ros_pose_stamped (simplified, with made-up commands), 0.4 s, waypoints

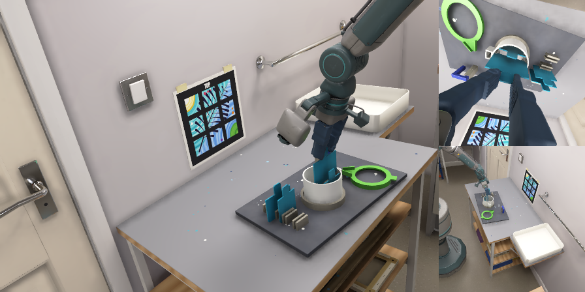R 516 -154 163, 28 -10 -95, 35 94 0, 23. Camera 242 640 619, 52 -73 -44, -85 -51 -17
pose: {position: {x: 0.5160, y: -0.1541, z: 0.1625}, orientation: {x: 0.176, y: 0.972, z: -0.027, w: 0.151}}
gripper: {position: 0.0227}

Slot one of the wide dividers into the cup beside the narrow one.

pose: {position: {x: 0.5159, y: -0.1538, z: 0.1201}, orientation: {x: 0.182, y: 0.971, z: -0.028, w: 0.150}}
gripper: {position: 0.0000}
